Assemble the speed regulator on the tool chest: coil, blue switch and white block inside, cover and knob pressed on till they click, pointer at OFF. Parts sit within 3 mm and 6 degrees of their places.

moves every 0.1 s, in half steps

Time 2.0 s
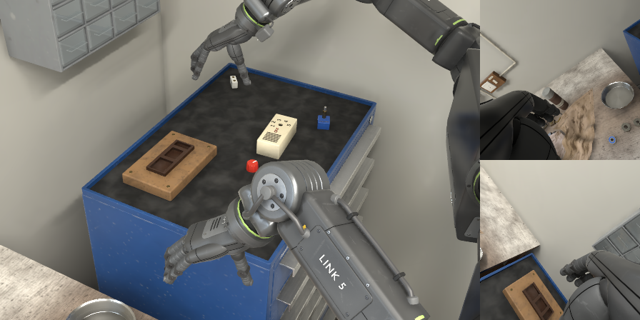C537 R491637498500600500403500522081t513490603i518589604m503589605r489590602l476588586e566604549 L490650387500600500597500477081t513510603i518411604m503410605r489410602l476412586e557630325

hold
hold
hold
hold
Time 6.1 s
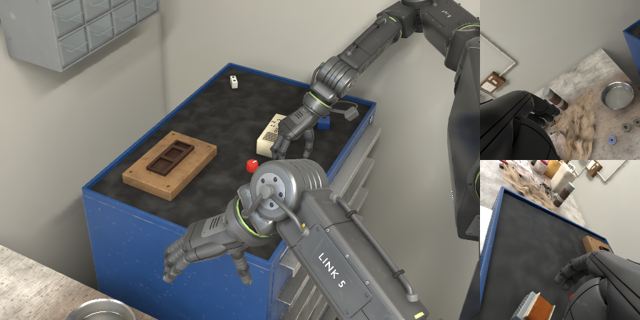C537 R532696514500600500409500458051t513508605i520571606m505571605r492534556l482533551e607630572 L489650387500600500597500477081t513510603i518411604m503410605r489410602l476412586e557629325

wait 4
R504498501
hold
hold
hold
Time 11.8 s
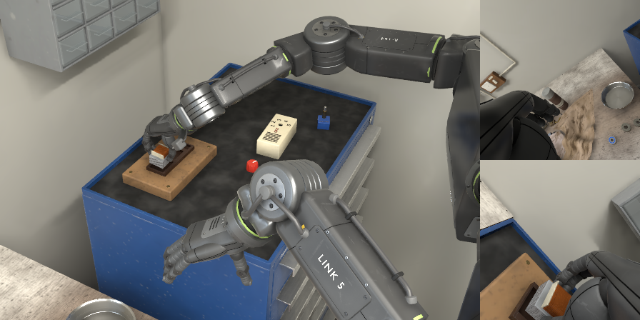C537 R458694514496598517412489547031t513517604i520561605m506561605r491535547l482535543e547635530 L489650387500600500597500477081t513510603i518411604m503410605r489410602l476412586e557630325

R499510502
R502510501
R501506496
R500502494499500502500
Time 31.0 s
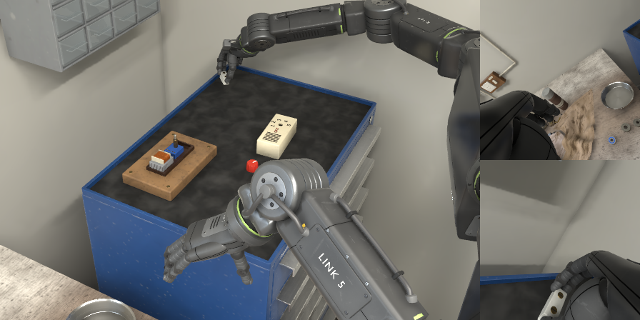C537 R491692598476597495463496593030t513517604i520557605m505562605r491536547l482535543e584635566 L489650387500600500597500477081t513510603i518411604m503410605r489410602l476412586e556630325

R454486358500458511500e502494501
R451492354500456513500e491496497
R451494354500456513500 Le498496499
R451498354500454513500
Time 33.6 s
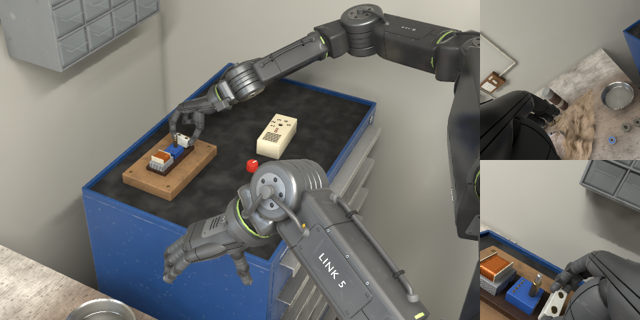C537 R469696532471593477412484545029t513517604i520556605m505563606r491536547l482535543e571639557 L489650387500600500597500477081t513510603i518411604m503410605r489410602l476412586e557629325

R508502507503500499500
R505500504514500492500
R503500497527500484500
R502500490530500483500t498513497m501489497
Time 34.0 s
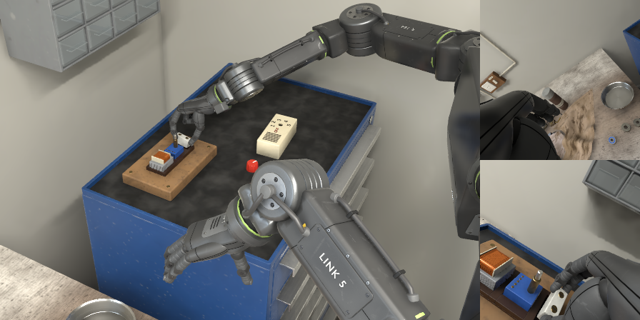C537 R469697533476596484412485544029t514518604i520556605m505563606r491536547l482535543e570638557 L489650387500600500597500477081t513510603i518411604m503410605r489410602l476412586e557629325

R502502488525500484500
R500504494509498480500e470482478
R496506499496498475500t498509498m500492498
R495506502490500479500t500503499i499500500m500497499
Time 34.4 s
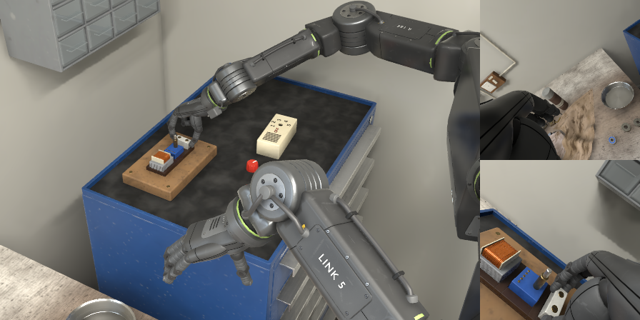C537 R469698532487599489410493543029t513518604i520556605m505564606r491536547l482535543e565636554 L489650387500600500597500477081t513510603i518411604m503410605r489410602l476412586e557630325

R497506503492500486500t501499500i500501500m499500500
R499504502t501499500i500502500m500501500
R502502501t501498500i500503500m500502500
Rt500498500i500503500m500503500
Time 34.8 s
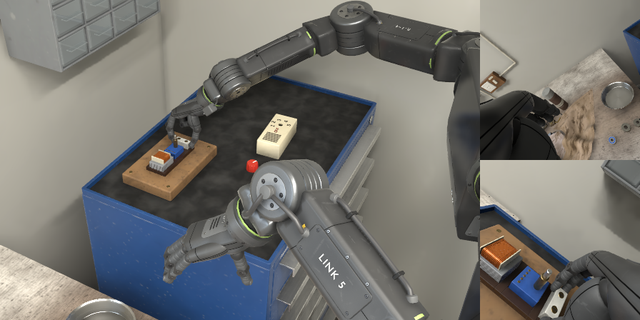C537 R469698532491599487410497543033t514516604i520558605m505565606r491536547l482535543e563635552 L489650387500600500597500477081t513510603i518411604m503410605r489410602l476412586e557630325

Rt500495500i500508500m500506500r500499501l500499501
Rt499491500i500516500m500512499r500498503l500500502
Ri500516500m501512499r500499505l500499503
Rm500506500r500499504l501498504
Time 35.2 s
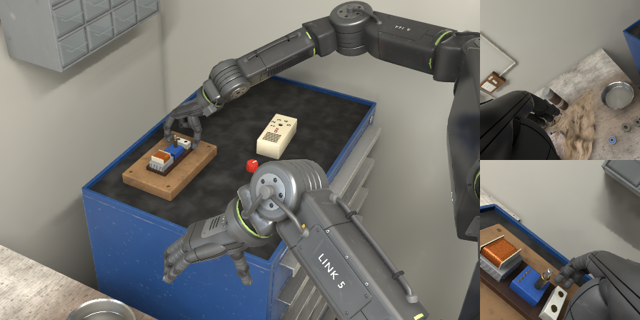C537 R468699532491599487410497543055t513508604i520574605m505576605r492534551l482535545e563635552 L489650387500600500597500477081t513510603i518411604m503410605r489410602l476412586e557630325

Ri500502500m500498500l501498504
R504492501i500497500r500500502l500500502
R504484501m500496500r500500502l500500501
R515472506l500500502
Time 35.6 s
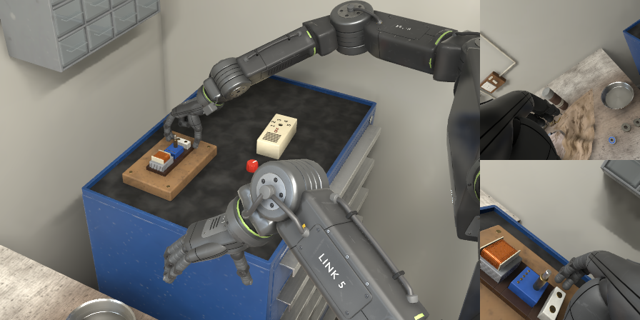C537 R469698532491599487410497543054t513506604i520572605m505573605r492534553l482533548e564635552 L489650387500600500597500477081t513510603i518411604m503410605r489410602l476412586e557630325

R536460511503500499500r500500502
R563458519505500498500
R587464525506500496500
R606474530507498494500t500495500i500505500m500505500e578476554 Le495502502
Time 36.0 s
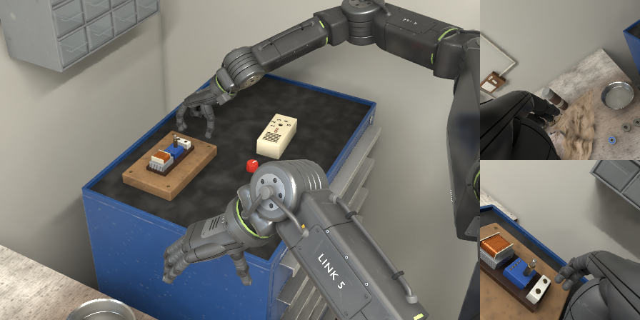C537 R478692535492599489410497543053t513506604i520572605m505572605r492534555l482533550e570632558 L489650387500600500597500477081t513510603i518411604m503410605r489410602l476412586e557630325

R622484534507498494500t500490500i500510500m500510500e590480557
R631490537509498493500e601484554
R637496538509498493500e610492549
R639498538509500493500e614496544
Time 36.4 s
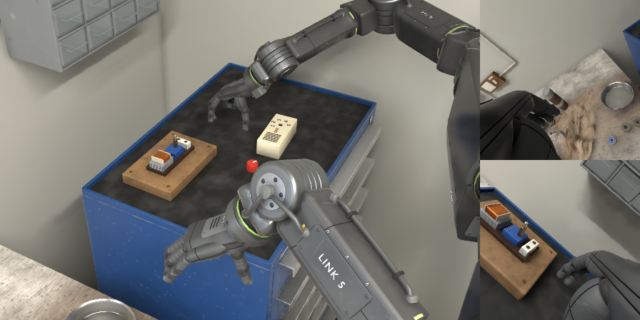C537 R498690541494600494409497542072t513497604i520582605m505582605r492534555l482533550e586629567 L489650387500600500597500477081t513510603i518411604m503410605r489410602l476412586e557630325

R638502536507500492500
R629504532507500492500
R613506529507498492500
R594510524
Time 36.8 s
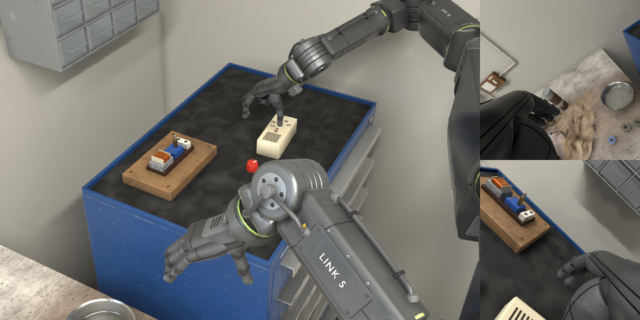C537 R517691546497600498409498542073t513496604i520582605m505582605r492534555l482533550e604629572 L489650387500600500597500477081t513510603i518411604m503410605r489410602l476412586e556630325

R573518521504500495500
R554518516
R531514509501500496500
R516506504
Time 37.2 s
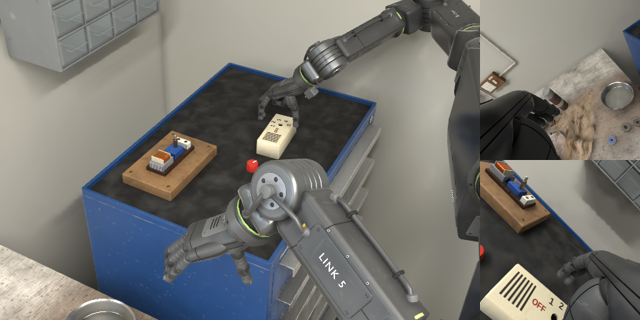C537 R525693549499600500409499542073t513496604i520582605m505582605r492534555l482533550e613631573 L489650387500600500597500477081t513510603i518411604m503410605r489410602l476412586e556630325

hold
hold
hold
R503512499
R501526498
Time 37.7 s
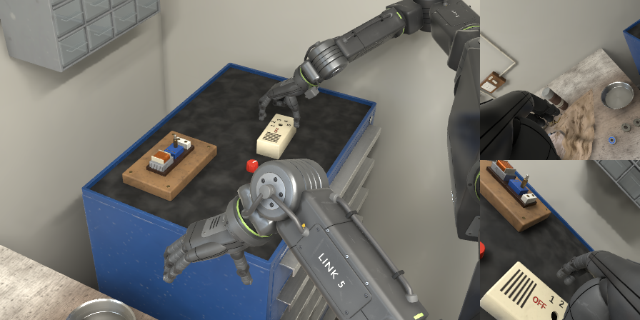C537 R526694549500600500409500541073t513496604i520582605m505582605r492534555l482533550e613631573 L489650387500600500597500477081t513510603i518411604m503410605r489410602l476412586e556630325

R501544498
R500554500t500504500i500496500m500497500
R500552500t500506500i500493500m500495500
R500542500t500506500m500495500
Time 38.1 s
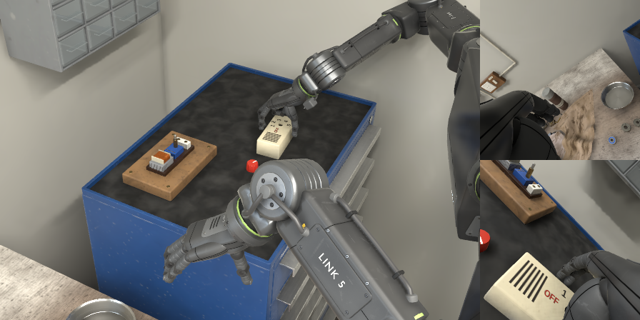C537 R525701549500600500409500541067t513500604i520578605m505579605r492534555l482533550e611632572 L489650387500600500597500477081t513510603i518411604m503410605r489410602l476412586e556630325

R502524501t500506500i500494500m500495500
R502512501t500506500i500493500m500495500
Rt500506500m500495500
Rt500501500i500499500m500495500
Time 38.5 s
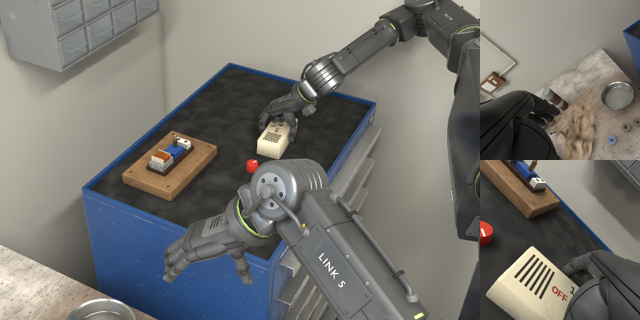C537 R525704549500600500409500541056t513505604i520572605m505574605r492534555l482533550e610633572 L489650387500600500597500477081t513510603i518411604m503410605r489410602l476412586e556630325

Rm500495500
Rt500509500i499495500m500497499
Rt501518499i499491500m500494499r500500498l500500498
Rt501525498i499488500m500491499
R502500501m500491499r500500497l501500498
Rt501524497i499487499m500490498l501501498
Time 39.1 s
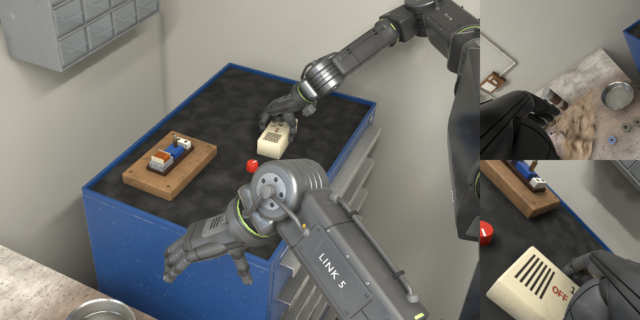C537 R525704549500600500409500541053t513507605i520572605m505572605r492534553l482533548e610633572 L489650387500600500597500477081t513510603i518411604m503410605r489410602l476412586e556630325

Rm500489498r500500498
Rr500500498l500500498
R502500501
Rr500500498l500500498
hold
R502494501r500501498l500500498
R502486501
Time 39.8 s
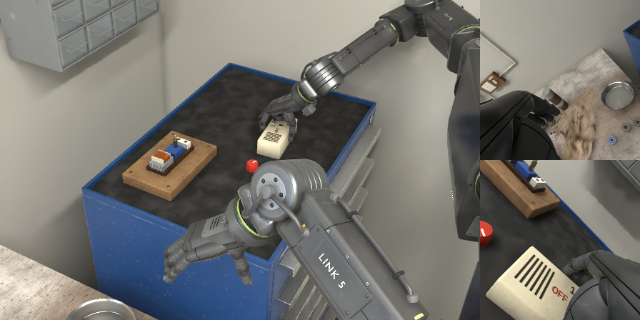C537 R525704549500600500409500541053t512506605i520571605m505572605r492534549l482534544e610633572 L489650387500600500597500477081t513510603i518411604m503410605r489410602l476412586e556630325

R500466500
R495440496
R486420491t502523497r500501499l500501499
R473410486e480476501
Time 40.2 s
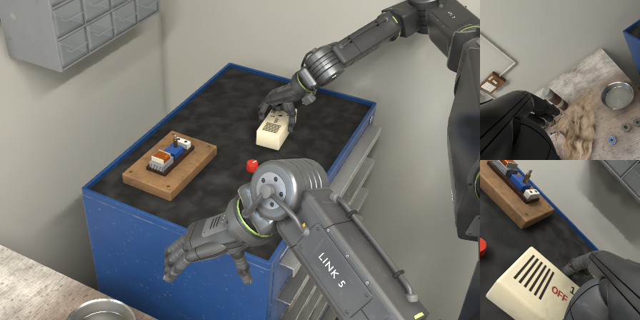C537 R524695549500600500409500541053t512506605i520571605m505572605r492535548l482534543e611632573 L489650387500600500597500477081t513510603i518411604m503410605r489410602l476412586e556630325

R456414480500502500500e458472497
R442422477
R428434469500504500500
R412444461
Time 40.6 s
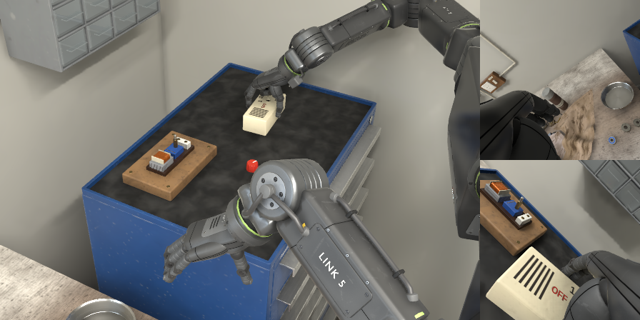C537 R514684545500600500410500543053t512506605i520571605m505572605r492536548l482534543e604628572 L489650387500600500597500477081t513510603i518411604m503410605r489410602l476412586e556629325

R396454453502504501500
R385466447502506501500e373480458
R376480444e367482445
R372490442499506502500 Le497502501
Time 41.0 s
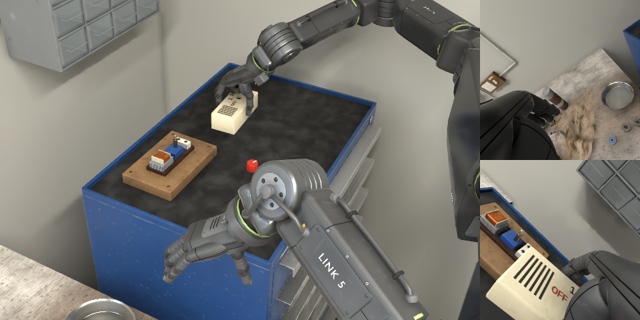C537 R496679537501600500411501545053t512506605i520571605m505572605r492535548l482534543e585625566 L489650387500600500597500477081t513510603i518411604m503410605r489410602l476412586e556630325

R370498442499506502500
R372502442499506502500
R380510445501506503500
R393518450
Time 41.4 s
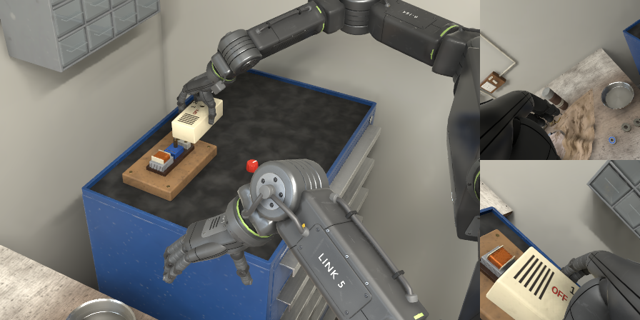C537 R475679528501600500412501548053t512506605i520571605m505572605r492536548l482534543e565624554 L489650387500600500597500477081t513510603i518411604m503410605r489410602l476412586e557630325

R409530458500504504500
R427542467
R447552476
R469558486501502503500
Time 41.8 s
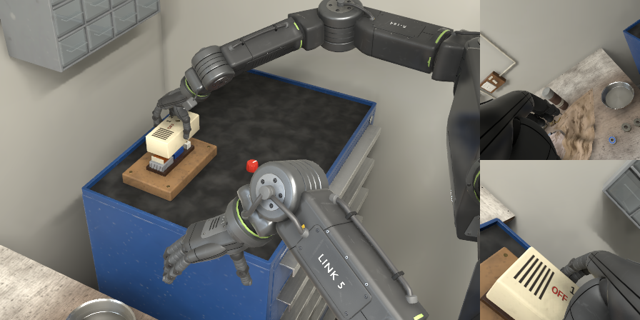C537 R463686522501600499413501549053t512506605i520571605m505572605r492536548l482534543e554628542 L489650387500600500597500477081t513510603i518411604m503410605r489410602l476412586e557630325

R485552494
R496534499
hold
hold
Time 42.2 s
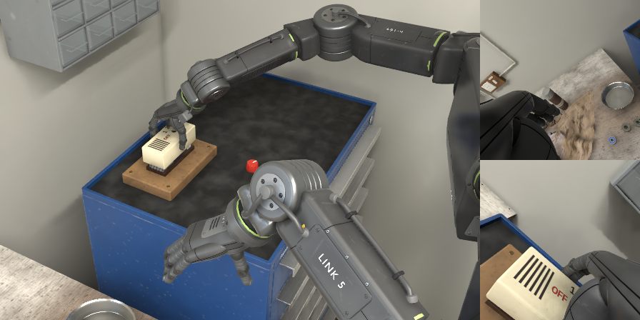C537 R462691521500600500413500550053t512506605i520571605m505572605r492536548l482534543e552632539 L489650387500600500597500477081t513510603i518411604m503410605r489410602l476412586e557630325

hold
hold
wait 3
R505498504
hold
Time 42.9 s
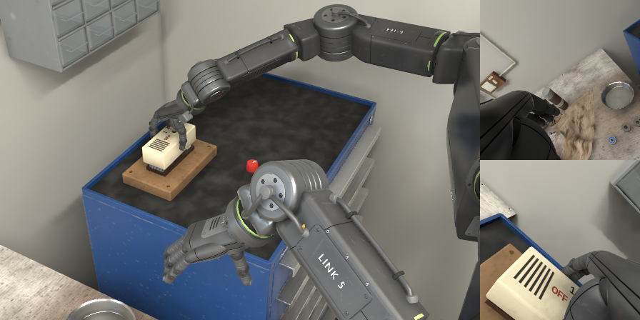C537 R462692522500600500413500550053t512506605i520571605m505572605r492536548l482534543e552632539 L489650387500600500597500477081t513510603i518411604m503410605r489410602l476412586e557630325

hold
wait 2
R502504501497500501500t503523497i500488499m499490499r500501499l500501500
R504508501
R504512501499502502500
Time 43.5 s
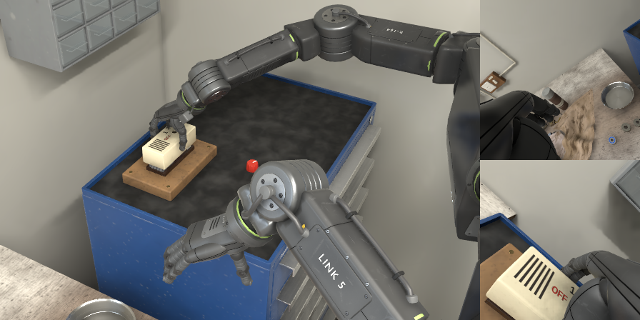C537 R462692522500600499413500550053t513506605i520571605m505572605r492536547l482535543e552633539 L489650387500600500597500477081t513510603i518411604m503410605r489410602l476412586e557630325

R504510500505500504500
R504506495
R505502493507500505500
R505504493505500504500
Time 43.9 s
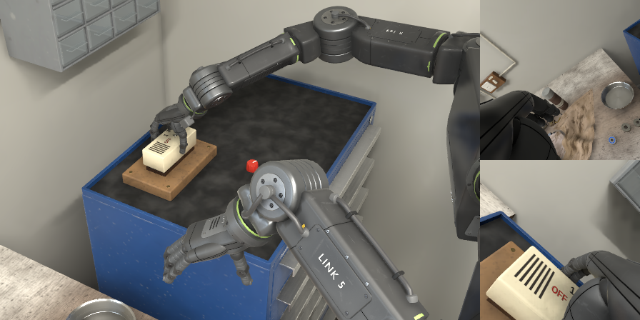C537 R462694521498600502413497550053t514506605i521571605m505572605r492536547l481535543e552633539 L489650387500600500597500477081t513510603i518411604m503410605r489410602l476412586e557630325

R503506497506500502500
R502506501
R498504506
R497504508500500496500
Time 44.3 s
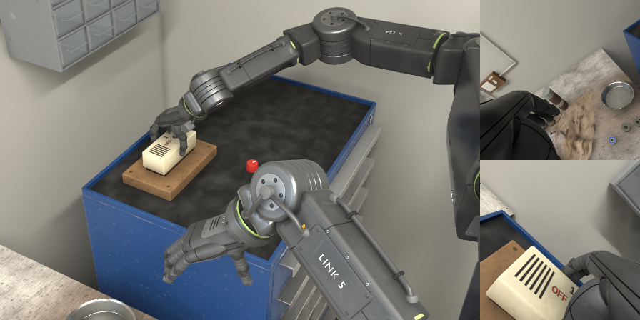C537 R462695521497600504413496550053t514506605i521571605m505572605r492536547l481535543e552634539 L489650387500600500597500477081t513510603i518411604m503410605r489410602l476412586e557630325

R497504508496500492500
R502504507496500492500t500523497
R504504506
R506504507496502500500
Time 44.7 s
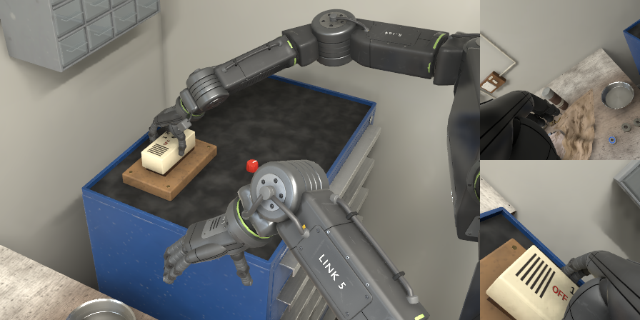C537 R462695522501600502413500550053t514506605i521571605m505572605r492536547l481535543e551634537 L489650387500600500597500477081t513510603i518411604m503410605r489410602l476412586e557630325

R508506507495500502500
R506508507492500504500e502500505
R507510505e501502503
R505510504
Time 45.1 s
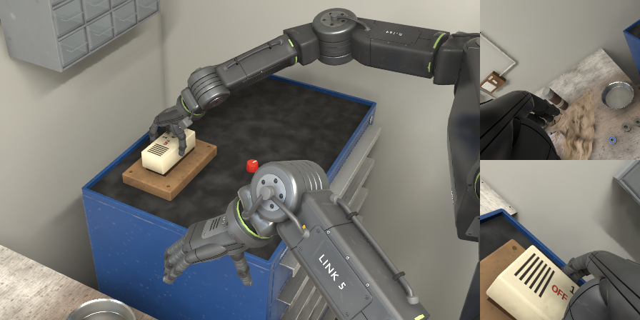C537 R462695522499600499413500550053t514507605i521572605m505572605r492536547l481535543e552634539 L489650387500600500597500477081t513510603i518411604m503410605r489410602l476412586e557629325

R505510504
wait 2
R504500506
R504492506t498523497
R505480504500498500500
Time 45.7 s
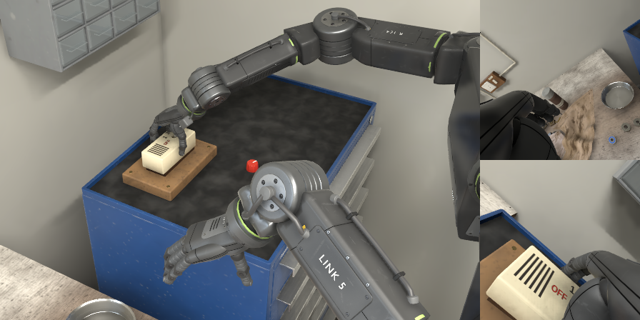C537 R462695522499600499413500550053t514507605i521572605m505572605r492536547l481535543e552634539 L489650387500600500597500477081t513510603i518411604m503410605r489410602l476412586e557629325

R506470502501496503500
R506470500
hold
R504490500500498500500t503523497m500489498
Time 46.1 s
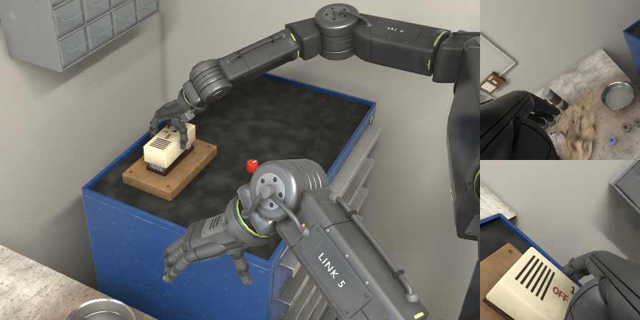C537 R462692522498600499413499548053t511507605i521572605m505572606r492536547l481535543e553632540 L489650387500600500597500477081t513510603i518411604m503410605r489410602l476412586e557629325

hold
hold
hold
R503504499502504501500
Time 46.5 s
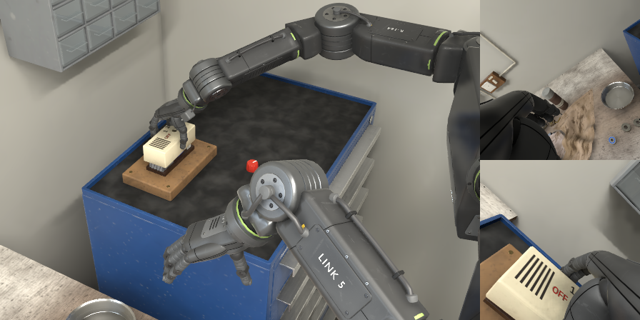C537 R462691522499600499412499548053t512507605i521572605m505572606r492536547l481535543e553632540 L489650387500600500597500477081t513510603i518411604m503410605r489410602l476412586e557629325

R501510496503510499500
R500514494504510495500
R498512495503506492500
R497508497501502492500
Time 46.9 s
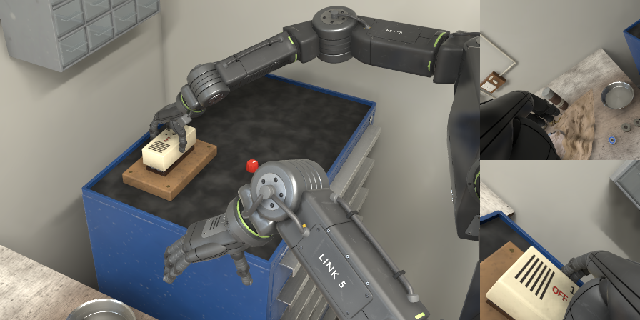C537 R462693521501600501414500552053t512507605i521572605m505572606r492536547l481535543e551633538 L489650387500600500597500477081t513510603i518411604m503410605r489410602l476412586e557629325

R496504499501500492500
R496504499
R500504500502500494500
R504504500
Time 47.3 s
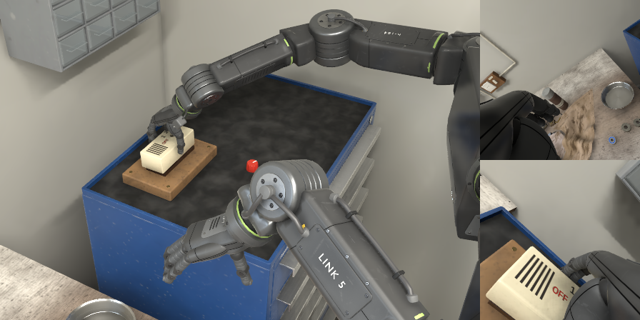C537 R461694521505600501414504552053t512507605i521572605m505572606r492536547l481535543e550633535 L489650387500600500597500477081t513510603i518411604m503410605r489410602l476412586e557629325

R509504499
R511504500503500503500t503523497i498487499
R511504500505500508500
R508504501505500508500
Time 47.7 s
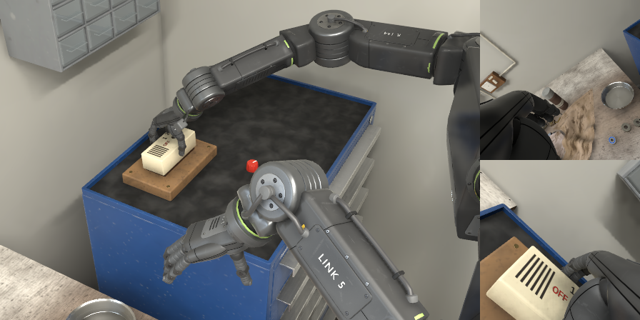C537 R462695521504600503414502552053t513507605i520572605m505572606r492536547l481535543e550634535 L489650387500600500597500477081t513510603i518411604m503410605r489410602l476412586e557629325

R507504505
R504504506499500504500
R504506506494500504500
R504508506
